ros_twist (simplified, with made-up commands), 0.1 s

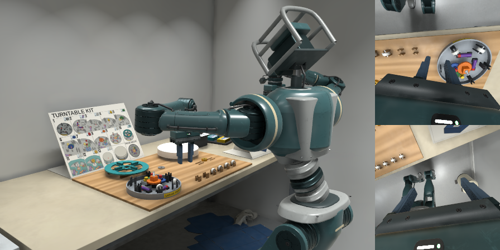R 306 -293 263, -1 0 -100, 0 -100 0, 110. L 358 215 118, 0 0 -100, 18 98 0, 35. Base. Camera -626 1130 531, 71 -67 -20, -68 -73 1

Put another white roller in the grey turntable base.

right_twist: {linear: {x: 0.000, y: 0.000, z: 0.000}, angular: {x: 0.00, y: 0.00, z: 0.00}}
right_gripper: {position: 0.110}
left_twist: {linear: {x: 0.026, y: -0.272, z: -0.018}, angular: {x: -0.06, y: -0.01, z: 0.41}}
left_gripper: {position: 0.035}
cmd_vel: {linear: {x: 0.000, y: 0.000}, angular: {z: 0.00}}
